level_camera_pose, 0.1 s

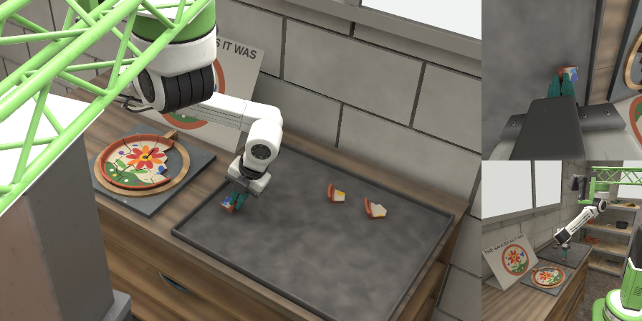R -1 1075 1154, -26 95 14, -84 -30 45, 7. Base. Camera 1970, 0 63 77, 100 -1 0
R500769539474595514416470545007 B500500500

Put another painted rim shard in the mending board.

R498761540473595514416470545000
